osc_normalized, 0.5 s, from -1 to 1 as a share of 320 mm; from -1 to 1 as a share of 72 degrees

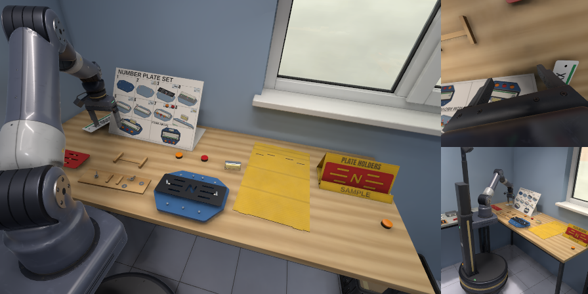R 567 246 891, 3 -5 -100, -12 99 -5, 95. Base. Camera -136 -410 1426, 78 17 -60, 25 -97 5

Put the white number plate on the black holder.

[0.148, 0.332, -0.041, 0.039, 0.014, -0.205, -0.73, 0.000, 0.000, 0.000]
